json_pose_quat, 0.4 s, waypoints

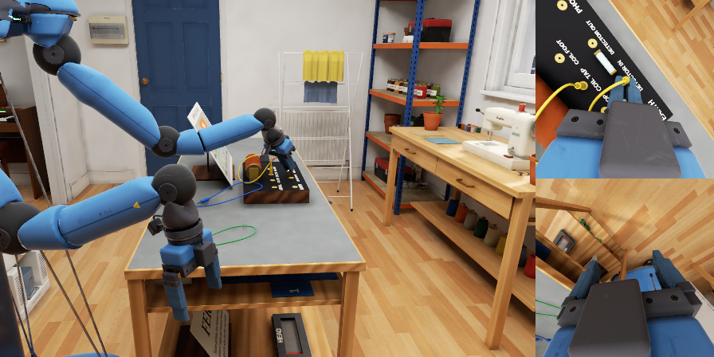R 613 -132 48, 14 2 -99, -23 -97 -5, 94. L 639 621 95, 29 49 -82, 87 -50 1, 10. Base. Camera 892 -727 493, -23 92 -31, 97 24 1
{"right": {"position": [0.613, -0.132, 0.048], "rotation": [0.018, -0.991, 0.116, -0.069], "gripper": 0.094}, "left": {"position": [0.639, 0.621, 0.095], "rotation": [0.147, -0.825, -0.479, -0.261], "gripper": 0.010}, "base": [0.000, 0.000, 0.000]}

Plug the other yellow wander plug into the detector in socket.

{"left": {"position": [0.639, 0.621, 0.090], "rotation": [0.147, -0.824, -0.479, -0.265], "gripper": 0.000}}
